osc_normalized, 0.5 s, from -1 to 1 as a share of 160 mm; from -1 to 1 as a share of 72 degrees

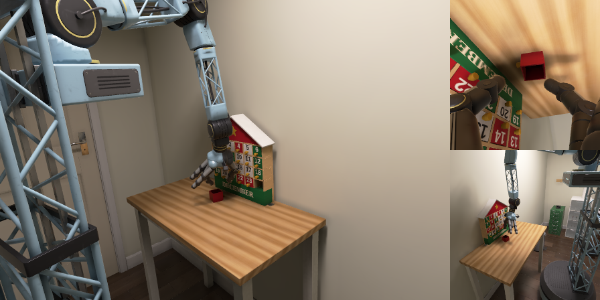R 659 32 111, 25 26 -93, -72 69 0, 61, tips 0 -43 176, 30 125 157, 0 41 178, -30 125 157. Camera -294 -697 562, 78 57 -25, 57 -82 -7

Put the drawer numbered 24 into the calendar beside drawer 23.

[-0.015, 0.069, -0.014, -0.070, 0.011, 0.135, 0.18, 0.000, 0.000, 0.000, 0.000, 0.000, 0.000, 0.000, 0.000, 0.000, 0.000, 0.000, 0.000]
